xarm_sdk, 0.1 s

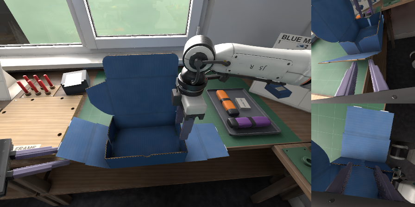R 425 -117 848, 1 1 -100, -100 -1 -1, 57. L 367 252 828, 37 -82 -43, -93 -29 -24, 30. Base. Head -5 43. Camera 150 -6 1229, 73 -6 -69, -8 -100 0
right.set_servo_cartesian([424.7, -117.2, 848.3, -179.7, 0.4, -89.4])
right.set_gripper_position(378)
left.set_servo_cartesian([367.0, 251.8, 828.0, -151.4, -60.6, -97.8])
left.set_gripper_position(198)
base.move(0.0, 0.0, 0.0)
head.move(-4.6, 43.5)

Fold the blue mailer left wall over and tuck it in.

right.set_servo_cartesian([426.4, -118.1, 836.5, -180.6, 0.3, -89.4])
right.set_gripper_position(389)
left.set_servo_cartesian([377.3, 232.7, 841.0, -123.0, -49.6, -134.9])
left.set_gripper_position(384)
base.move(0.2, 0.0, 0.0)
